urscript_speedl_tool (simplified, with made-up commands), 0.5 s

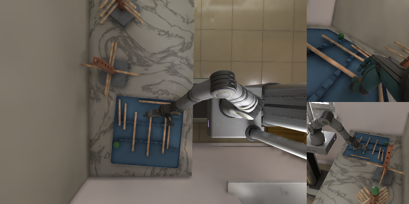R 11 1078 -127, -13 94 -33, -99 -11 9, 10, tips 15 23 90, 15 56 92, 5 37 62. Base. Camera 1106, 3 100 -3, 100 -3 0

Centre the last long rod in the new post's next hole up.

speedl(in_tool([-0.006, 0.002, 0.014, 0.00, 0.00, 0.00]), a=5)
rq_move(225)
set_thumb([0.000, 0.004, 0.000])
set_index([0.001, -0.004, 0.000])
set_middle([0.000, 0.000, 0.000])
set_base([0.000, 0.000, 0.000])
